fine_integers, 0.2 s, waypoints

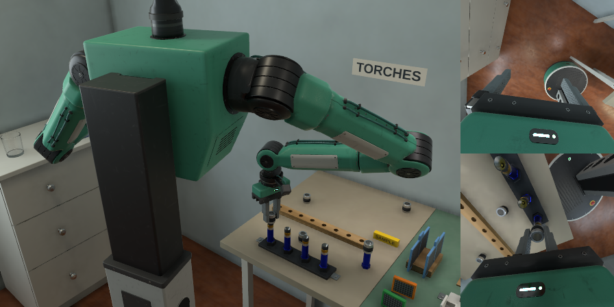R 277 -161 894, 0 0 -100, -86 52 0, 27. L 453 479 993, 0 0 -100, 0 -100 0, 110. Base. Camera -763 -580 1661, 79 42 -44, 45 -89 -4
27673,-16113,89433,15403,-27325,21,2676,45318,47899,99305,31401,0,-33,11000,0,0,0

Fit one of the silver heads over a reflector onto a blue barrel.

27667,-16070,88982,15408,-27328,12,2117,45313,47914,99296,31398,0,-54,11000,-9,0,1
